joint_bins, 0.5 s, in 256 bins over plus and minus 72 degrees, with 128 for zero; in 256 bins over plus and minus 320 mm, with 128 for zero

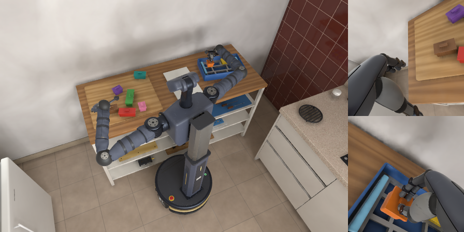R joints 97 86 -100 77 80 -52 18, 517 -649 135, 0 0 -100, 92 -39 0, 12, tips 15 34 124, 24 61 125, 6 61 125, -10 43 56, -22 42 50. L joints 90 97 -70 127 -101 78 -140, 418 413 242, 0 0 -100, -99 -15 0, 96, tips 15 12 123, 21 -106 124, 4 -106 125, -13 -107 122, -28 -104 102. Torso joints 700. Base. Camera -690 633 1572, 49 -36 -79, -58 -81 1

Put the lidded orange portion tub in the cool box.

122 128 125 130 124 137 131 0 128 128 128 128 128 128 128 128 128 128 128 128 128 128 128 128 128 128 128 128 128 128 255 128 128 128 128 128 128 128 128 128 128 128 128 128 128 128 128 128 128 128
